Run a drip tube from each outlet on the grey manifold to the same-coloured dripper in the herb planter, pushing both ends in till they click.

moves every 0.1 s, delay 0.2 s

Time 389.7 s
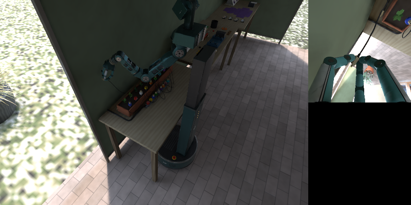C547 R395726533460585466575509435008t500478652i507504652m494503652e479727542

R485450474486498509500
R486451475487498508500
R489454478487498507500
R491457480488497507500
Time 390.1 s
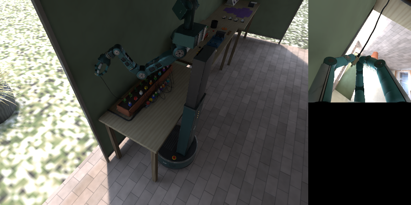C547 R388704522452571449576506435008t500478652i507504652m494504652e471717541

R494461483489497506500
R498465485491497505500
R502470487492497504500
R505475488493497504500
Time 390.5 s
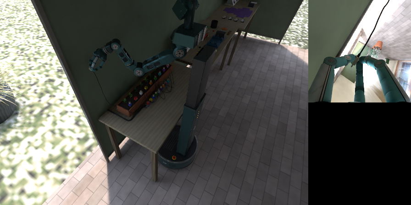C547 R385686513448557437578502438008t500478652i507504652m494504652e466709540

R507478490494498503500
R508480490494497502500
R506485493
R503493497498499501500
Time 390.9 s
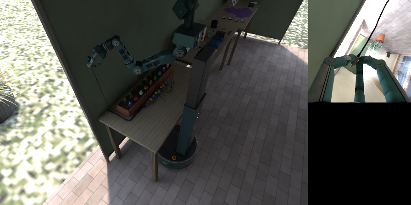C547 R387675508448548430580501441008t500478652i507504652m494504652e464706539

hold
hold
hold
hold
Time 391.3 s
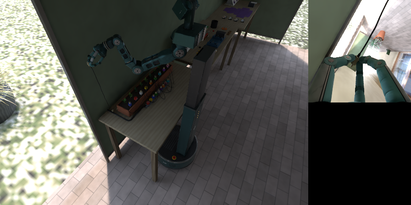C547 R388673506448546428581500442008t500478652i507504652m494504652e463705539

R512490491496496500500
R526481480492493500500
R540480472490490500500
R548486469490488498500
